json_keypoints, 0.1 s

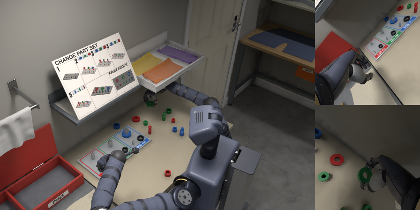R 633 -531 87, 0 0 -100, 99 -16 0, 48, tips 15 14 124, 24 77 125, 6 77 126, -9 41 57, -21 41 51. L 459 150 189, 0 0 -100, -91 42 0, 21, tips 16 -29 124, 21 -65 125, 4 -64 125, -13 -65 122, -27 -67 109. Base. Camera -209 986 1431, 36 -70 -62, -87 -49 4
{"right": {"points": [632.8, -530.7, 207.1, 599.3, -525.9, 87.1, 666.4, -536.5, 87.1], "thumb": [14.8, 13.9, 124.5], "index": [24.2, 76.7, 125.3], "middle": [6.3, 77.0, 125.5], "ring": [-9.4, 40.8, 56.8], "little": [-21.3, 40.6, 51.3]}, "left": {"points": [459.2, 149.8, 308.6, 440.8, 158.4, 188.6, 477.6, 141.2, 188.6], "thumb": [15.5, -28.9, 124.3], "index": [21.0, -64.8, 125.3], "middle": [3.8, -64.3, 125.1], "ring": [-12.9, -65.3, 121.9], "little": [-27.3, -66.9, 109.2]}, "base": [0.0, 0.0, 0.000]}

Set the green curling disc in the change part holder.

{"right": {"points": [637.0, -486.7, 207.9, 610.4, -484.0, 87.9, 663.5, -490.5, 87.9], "thumb": [16.1, 36.5, 120.5], "index": [22.8, 65.0, 123.3], "middle": [6.1, 65.1, 122.5], "ring": [-10.5, 41.7, 56.0], "little": [-21.0, 40.7, 51.1]}, "left": {"points": [459.4, 149.9, 308.5, 441.0, 158.5, 188.5, 477.8, 141.3, 188.5], "thumb": [15.5, -29.0, 124.3], "middle": [3.8, -65.1, 124.9], "little": [-27.6, -67.5, 108.7]}}
